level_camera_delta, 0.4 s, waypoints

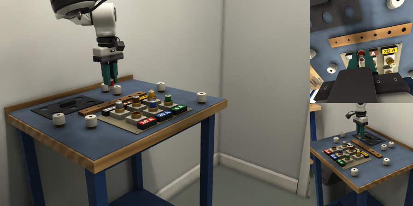R -166 268 1043, 0 100 1, 69 -1 72, 20. Base. Camera 373, -1 32 95, 100 3 0

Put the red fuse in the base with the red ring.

R558488408500500500494 B500500500
